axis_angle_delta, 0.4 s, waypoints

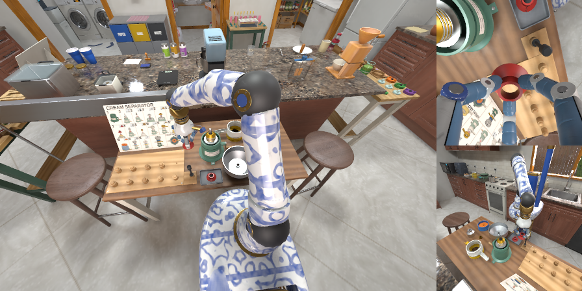R 465 243 226, -1 1 -100, -59 80 1, 25, tips 0 -19 146, 18 11 146, -19 11 146. Base. Head -6 54. Camera 12 143 800, 58 -7 -81, -11 -99 0

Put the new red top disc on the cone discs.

position: 6.2 -7.7 3.0; rotation: -0.01 0.01 1.00 9.2; gripper: 1.1; thumb: 0.0 1.3 -0.6; index: -1.5 -0.9 -0.8; middle: 1.6 -1.2 -0.9
base: 0.0 0.0 0.0
